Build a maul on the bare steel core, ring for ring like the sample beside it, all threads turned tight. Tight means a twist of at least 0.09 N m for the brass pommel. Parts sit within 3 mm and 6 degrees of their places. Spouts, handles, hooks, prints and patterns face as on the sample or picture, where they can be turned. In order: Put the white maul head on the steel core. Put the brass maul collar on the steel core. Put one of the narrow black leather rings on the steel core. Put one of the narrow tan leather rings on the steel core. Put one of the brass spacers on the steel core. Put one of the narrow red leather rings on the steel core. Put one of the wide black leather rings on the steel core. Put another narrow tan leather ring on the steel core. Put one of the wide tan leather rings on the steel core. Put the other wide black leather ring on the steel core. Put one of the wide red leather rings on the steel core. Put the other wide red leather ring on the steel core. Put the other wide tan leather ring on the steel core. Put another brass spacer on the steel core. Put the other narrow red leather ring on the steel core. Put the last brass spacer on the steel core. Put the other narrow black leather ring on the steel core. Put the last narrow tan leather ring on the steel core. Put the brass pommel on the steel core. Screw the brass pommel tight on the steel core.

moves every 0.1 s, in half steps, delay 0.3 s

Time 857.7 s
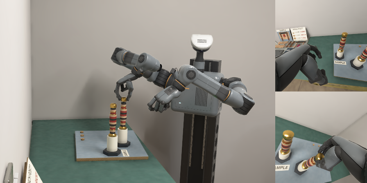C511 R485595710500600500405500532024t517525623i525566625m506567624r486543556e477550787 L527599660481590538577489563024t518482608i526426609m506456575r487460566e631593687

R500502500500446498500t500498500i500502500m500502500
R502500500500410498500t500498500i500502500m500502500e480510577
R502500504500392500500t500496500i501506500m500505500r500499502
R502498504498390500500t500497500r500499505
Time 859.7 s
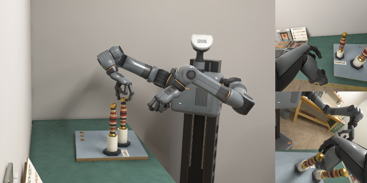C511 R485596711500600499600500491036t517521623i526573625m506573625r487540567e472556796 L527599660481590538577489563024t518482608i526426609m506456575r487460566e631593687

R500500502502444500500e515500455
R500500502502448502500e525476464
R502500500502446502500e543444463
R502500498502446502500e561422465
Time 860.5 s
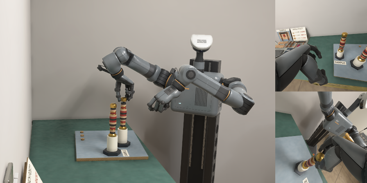C511 R485596710500600500565500576036t517521623i526573625m506573625r487540567e487543773 L527599660481590538577489563024t518482608i526426609m506456575r487460566e631593687

R500500500500420502500
R502500500502458502500
hold
R498502500500500500500
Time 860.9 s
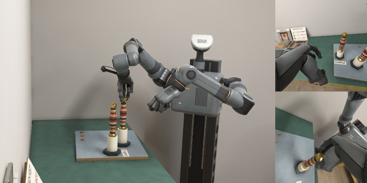C511 R485596711500600499514501599036t517521623i526573625m506573625r487540567e496535771 L527599660481590538577489563024t518482608i526426609m506456575r487460566e631593687

hold
hold
Rt500502500i500496500m500497500
Rt500504500i499494500m500495500
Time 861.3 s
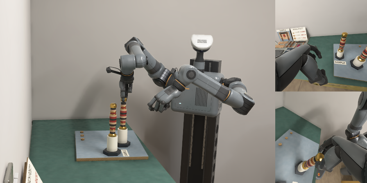C511 R485596710500600500504500600036t517521623i526573625m506573625r487540567e496535771 L527599660481590538577489563024t518482608i526426609m506456575r487460566e631593687

R500500500500502500500t500504500m500495500
R500500500500504500500t500504500i499494500m500495500
R500500500500504500500t500499500i500498500m500495500
R500500500500510500500t501500500i500498499m500499500
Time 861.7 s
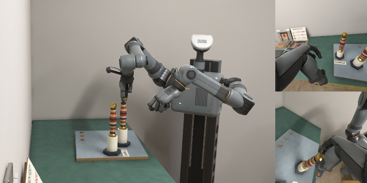C511 R485596710500600500504500600030t517523623i525569625m506570625r487540567e496535771 L527599660481590538577489563024t518482608i526426609m506456575r487460566e631593687

R500500500500528500500t501507499i500496499m500498499r500500499e502500496
R500502500500548500500t501515497i499494498m500496498r500500497
R500502500498574500500t501513498e471522508
R500500502498594500500t501512497i499492498m500494498r500500497e448536526
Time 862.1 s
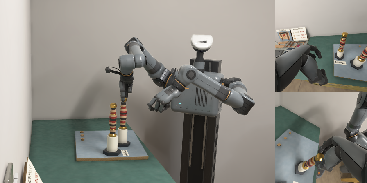C511 R485596711500600500511500599028t517522623i525567625m506567625r487540567e496535770 L527599660481590538577489563024t518482608i526426609m506456575r487460566e631593687

R498500504500602498500t502513497i499491498m500493498r500500497e445534542
R498502502500604498500t502515496m500492497r500500497e446530556
R502500502500604500500t502517496i499490498r500500497e446528574
R502500502500604500500r500500497e447532588
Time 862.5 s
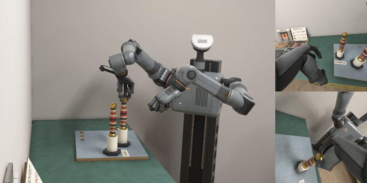C511 R485596710499600499565501576025t516525623i525566625m506567624r487540563e487541775 L527599660481590538577489563024t518482608i526426609m506456575r487460566e631593687

R502500500498604500500e454532597
R500500500498606500500r500501498
R500500502498606500500
R502500500498604500500
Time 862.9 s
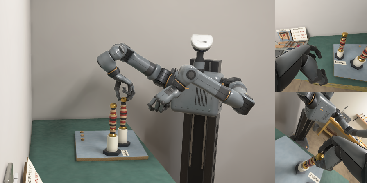C511 R485596711500600500600500498025t516525623i525566625m506567624r487540559e477547792 L527599660481590538577489563024t518482608i526426609m506456575r487460566e631593687

R502502500498602502500r500501499e499516592
R502502500498602502500
R502502500498600500500
R502502500498596500500r500501499
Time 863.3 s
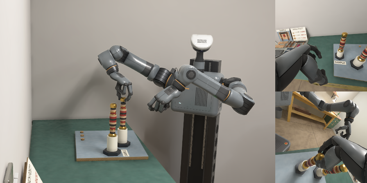C511 R485596711500600500569500427024t516525623i525566625m506567624r487541558e475550814 L527599660481590538577489563024t518482608i526426609m506456575r487460566e631593687

R502502498500594502500
R502500498500594502500
R502500498500598502500
R500502498500602502500e505468464
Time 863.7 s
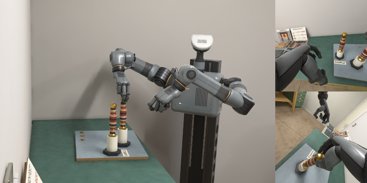C511 R485596711501600500502500400024t516525623i525566625m506567624r486542557e475556824 L527598660481590538577489563024t518482608i526426609m506456575r487460566e631593687

R500500498500604502500
R500500500500604502500
R500502498500604502500e524438416
R500500498502604500500
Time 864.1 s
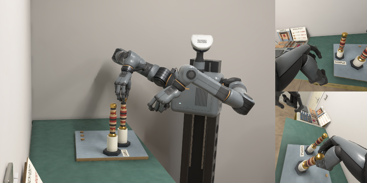C511 R485596710501600500440500420024t516525623i525566625m506567624r486543556e476550817 L527599660481590538577489563024t518482608i526426609m506456575r487460566e631593687

R500500500502604500500e541446405
R500500500500604502500e551450410
R500500500500576502500
R502500500502534500500
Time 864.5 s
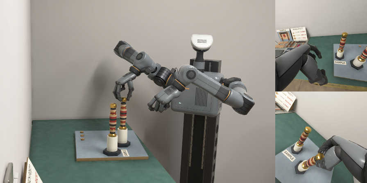C511 R485596710501600499400501496024t516525623i525566625m506567624r486543556e482538798 L527599660481590538577489563024t518482608i526426609m506456575r487460566e631593687

hold
R500500504500500500500
R500500502
hold
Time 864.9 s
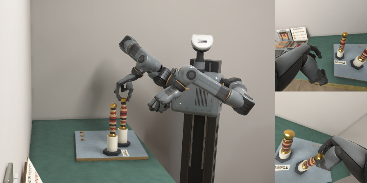C511 R485596710500600500405500530024t516525623i525566625m506567624r486543556e487534790 L527599660481590538577489563024t518482608i526426609m506456575r487460566e631593687

R500500498500500500500t502514497i499492498m500494498
R500500500500506500500t501506499i500497499m500497499
R500500502500512500500t500499500i500501500m500501500
R500500500500504500500t500499500i500501500
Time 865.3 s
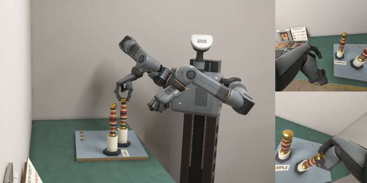C511 R485596710500600500405500530024t516525623i525566625m506567624r486543556e487534790 L527599660481590538577489563024t518482608i526426609m506456575r487460566e631593687

R502500500500490500500t500498500i500502500m500502500
R502500502500454500500t500498500i500502500m500502500e483508539
R500500502500414498500t500496500i500505500m500505500
R500500502500394498500i501506500r500499505
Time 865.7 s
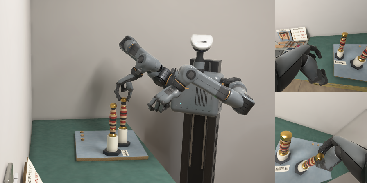C511 R485596710500600500406500533028t516523624i525567625m506568625r486543556e487534790 L527599660481590538577489563024t518482608i526426609m506456575r487460566e631593687

R500500502498390500500t500499500i500504500e458554597
R502500502498390500500r500499505
R502500500500390500500i500499499r500499505
R500498500500392500500m500499500r500499505
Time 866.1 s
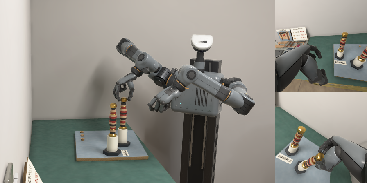C511 R485596710500600500404500470036t516520624i526573625m506573625r487542559e479542807 L527599660481590538577489563024t518482608i526426609m506456575r487460566e631593687

R500500502498394498500
R498498502498398498500
R498500502500402498500r500500501
R498500500500404498500
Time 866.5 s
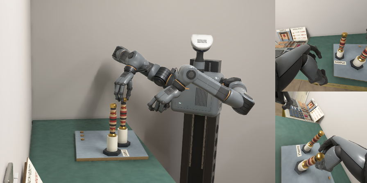C511 R486596711500600500466500406036t516521624i526572624m506573625r487541566e475554823 L527599660481590538577489563024t518482608i526426609m506456575r487460566e631593687

R498500498500406500500
R500498500500404500500
R500498500500398498500
R500498500500392498500
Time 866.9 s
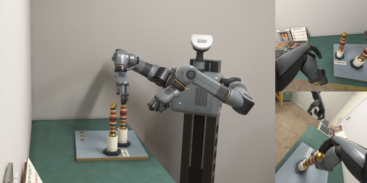C511 R485596711499600500537500407035t516521624i526573624m506572625r487541567e475554821 L527599660481590538577489563024t518482608i526426609m506456575r487460566e631593687

R500500498500390498500
R500500498502390500500
R500502500502388500500e514496393
R500500500502388500500
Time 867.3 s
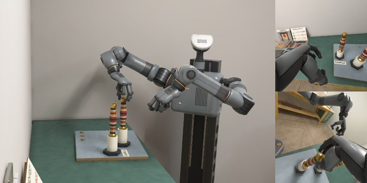C511 R485596711499600499588500452035t516521624i526573624m506572625r487541567e474550804 L527599660481590538577489563024t518482608i526426609m506456575r487460566e631593687

R500500500502390500500e525504408
R500502502502394502500e532494422
R500502500502410502500e549464440
R500500500502426502500e566438453
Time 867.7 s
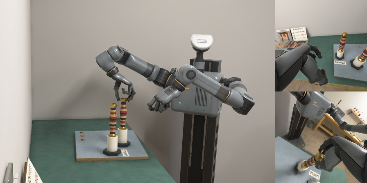C511 R485596711500600498595500533035t516521624i526573624m506572625r487541567e478550783 L527599660481590538577489563024t518482608i526426609m506456575r487460566e631593687

R500496500502434502500e571434463
R500496502502422504500e564446471
R498498500500406502500e545462487
R498500500500426500500
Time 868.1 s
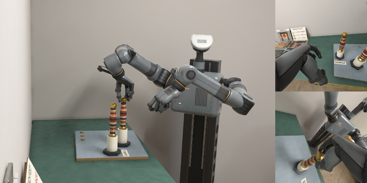C511 R485596710501600499556500583035t516521624i526573624m506572625r487541567e490540772 L527599660481590538577489563024t518482608i526426609m506456575r487460566e631593687

R498500500502468502500
R498500502
R500500500500500500500
Rt500501500m500499500
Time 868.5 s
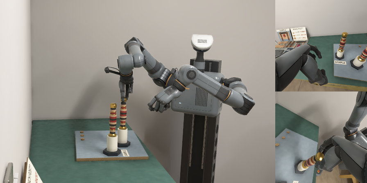C511 R485596710500600500504500600035t516521624i526573624m506572625r487541567e496535770 L527599660481590538577489563024t518482608i526426609m506456575r487460566e631593687

Rt500505500i500496500m500495500
hold
Rt500505500m500495500
R498500502500502500500t500499500i500496500m500495500
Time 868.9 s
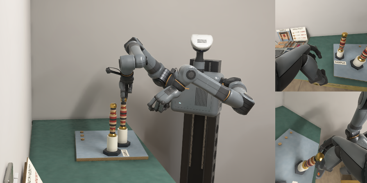C511 R485596710500600500504500600033t517522624i526572624m506571625r487541567e495535771 L527599660481590538577489563024t518482608i526426609m506456575r487460566e631593687

R498500502500504500500m500499500
R500500500500506500500i500496501
R500500500500522500500t501502499i500501500m500499499
R500500500500542500500t501509498i500498499m500495498r500500499e502502496
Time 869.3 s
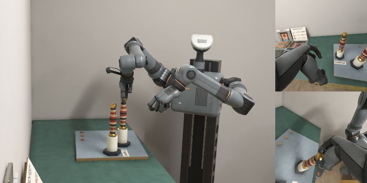C511 R485596710500600500505500600028t516523624i525568624m506567625r487541567e495535771 L527599660481590538577489563024t518482608i526426609m506456575r487460566e631593687

R500502500500568500500t502514497i500496498m500492497r500500497e484516503
R502500500500590502500t501513498i500495499m500493498e458530519
R498500502500600500500t501513498i500494499m500492498r500500497e447532536
R498500504498604500500t501514497i499493499r500500497e446528552
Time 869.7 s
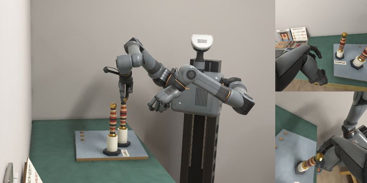C511 R485596710500600499528501596026t517524623i525567624m506567624r487541566e494537770 L527599660481590538577489563024t518482608i526426609m506456575r487460566e631593687

R500500502498604500500t501516496i499492498m500491497e447528570
R502502502500604500500r500500497e446532582
R502502502500604498500r500500497e451534595
R500500500498604500500
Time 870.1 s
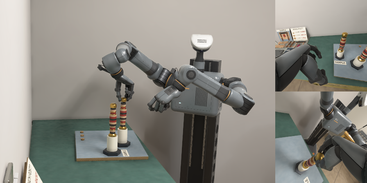C511 R485596711499600499586501550025t517525623i525567625m506566625r487541562e483543781 L527599660481590538577489563024t518482608i526426609m506456575r487460566e631593687

R500500500498604500500m500491497r500501497
R502500502498604500500
R502500502498604502500
R502502500498604502500r500501499
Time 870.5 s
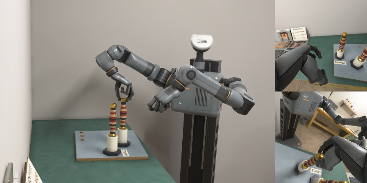C511 R485596711500600500594500465025t516525623i525566624m506566625r487541559e475548802 L527599660481590538577489563024t518482608i526426609m506456575r487460566e631593687

R502502498498600500500
R504500498498596500500
R502502498500594502500
R502502498500594502500
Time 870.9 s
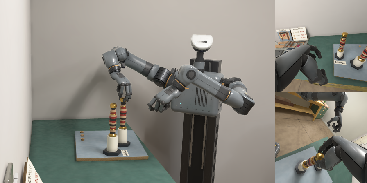C511 R485596711500600500542500409024t516525623i525566624m506566625r487542557e475554820 L527598660481590538577489563024t518482608i526426609m506456575r487460566e631593687

R502500500500596502500
R502500500500600502500e504474472
R502500498500602502500
R502500498500604502500
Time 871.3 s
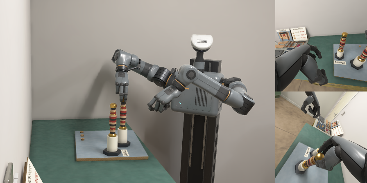C511 R485596711501600500480500402024t516525623i525566624m506566625r486542557e475556823 L527599660481590538577489563024t518482608i526426609m506456575r487460566e631593687

R500500498500606502500e522438417
R500500498500604502500
R500500500502604502500
R500500500502604500500e549446405
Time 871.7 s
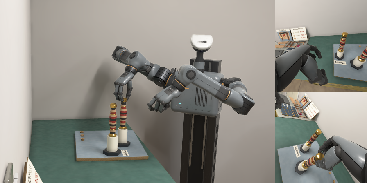C511 R485596710501600499412500452024t516525623i525566624m506566625r486542557e477545810 L527599660481590538577489563024t518482608i526426609m506456575r487460566e631593687

R500500500502588500500
R502500500502548502500
hold
R500500502500502500500
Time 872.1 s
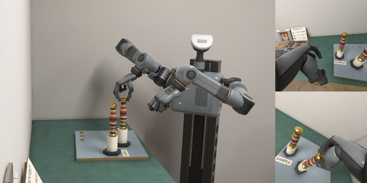C511 R485596710501600499402501517025t516525623i525566624m506566625r486542557e486535792 L527599660481590538577489563024t518482608i526426609m506456575r487460566e631593687

hold
hold
hold
R500500500500506500500t501510498i500496499m500494498
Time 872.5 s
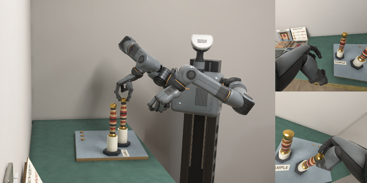C511 R485596710500600499405500530024t516525623i525566624m506566625r486542557e486534790 L527599660481590538577489563024t518482608i526426609m506456575r487460566e631593687

R500500502500512500500t500502500i500499500m500499500
R500500500500502500500t500499500i500501500m500501500
R500500500500484500500t500499500i500501500m500501500
R502500500500446500500t500498500i500502500m500502500e483510545
